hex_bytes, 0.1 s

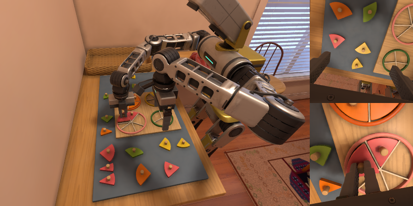R -130 595 585, 0 100 0, 97 0 25, 11. L 40 420 420, 0 100 0, -22 0 98, 110. Base. Camera 1497, 3 66 75, 100 -4 0

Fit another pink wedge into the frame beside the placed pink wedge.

800800800800800800FFF800800800800800800000800800800
